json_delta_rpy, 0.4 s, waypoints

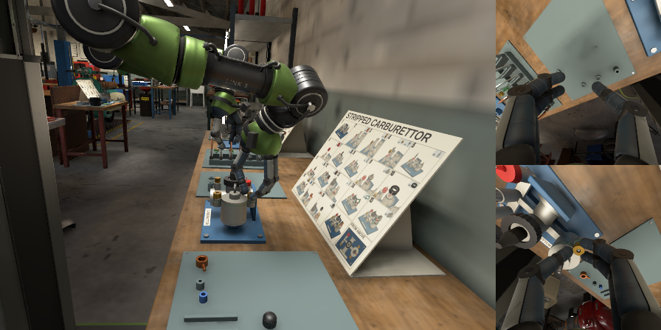R 449 -55 99, -10 0 -99, 81 -58 -8, 11, tips 0 -17 145, 12 11 147, -12 11 147. L 397 238 145, 15 18 -97, -62 -75 -24, 40, tips 0 29 146, 12 -28 146, -12 -28 146. Base. Camera 388 -641 331, 8 96 -28, 100 -7 6

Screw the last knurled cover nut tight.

{"right": {"position": {"x": 0.6, "y": 1.3, "z": -1.5}, "rotation": {"roll": -4.0, "pitch": -1.5, "yaw": -39.3}, "grip": 0.00, "thumb": {"thumb_x": 0.0, "thumb_y": 11.0, "thumb_z": -4.0}, "index": {"index_x": 0.0, "index_y": -9.0, "index_z": -4.0}, "middle": {"middle_x": 0.0, "middle_y": -10.4, "middle_z": -4.5}}, "left": {"position": {"x": 0.3, "y": 0.3, "z": -0.3}, "rotation": {"roll": 0.0, "pitch": 0.0, "yaw": -0.1}, "thumb": {"thumb_x": 0.0, "thumb_y": 0.3, "thumb_z": 0.0}, "index": {"index_x": 0.0, "index_y": 0.4, "index_z": -0.2}, "middle": {"middle_x": 0.0, "middle_y": -0.2, "middle_z": 0.0}}, "base": {"forward": 0.1, "left": -0.2, "turn_left": 0.0}}
